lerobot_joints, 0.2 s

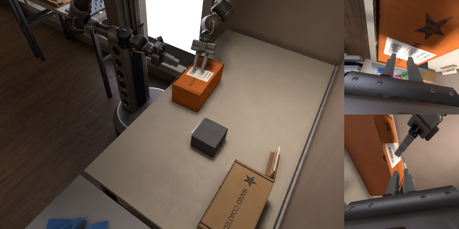R joints -38 5 -21 119 13 -1 83, 343 -159 163, 97 14 -19, 19 3 98, 13. L joints 49 11 -78 92 -49 -31 63, 440 -108 145, 13 -60 -79, 98 21 0, 28. Torso joints 893. Base. Camera 840 -955 884, -35 54 -76, 83 55 1
{"right_j1.pos": -38.2, "right_j2.pos": 5.3, "right_j3.pos": -21.3, "right_j4.pos": 118.7, "right_j5.pos": 13.5, "right_j6.pos": -0.5, "right_j7.pos": 83.2, "right_grip.pos": 12, "left_j1.pos": 48.8, "left_j2.pos": 10.6, "left_j3.pos": -78.0, "left_j4.pos": 92.4, "left_j5.pos": -48.7, "left_j6.pos": -31.1, "left_j7.pos": 62.9, "left_grip.pos": 25, "t1.pos": 893.2, "forward.pos": 0.0, "left.pos": 0.0, "turn_left.pos": 0.0}

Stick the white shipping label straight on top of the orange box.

{"right_j1.pos": -39.0, "right_j2.pos": 7.1, "right_j3.pos": -20.6, "right_j4.pos": 119.4, "right_j5.pos": 12.6, "right_j6.pos": 0.0, "right_j7.pos": 84.8, "right_grip.pos": 12, "left_j1.pos": 47.5, "left_j2.pos": 10.8, "left_j3.pos": -78.5, "left_j4.pos": 93.0, "left_j5.pos": -47.6, "left_j6.pos": -31.9, "left_j7.pos": 62.2, "left_grip.pos": 25, "t1.pos": 893.2, "forward.pos": 0.0, "left.pos": 0.0, "turn_left.pos": 0.0}
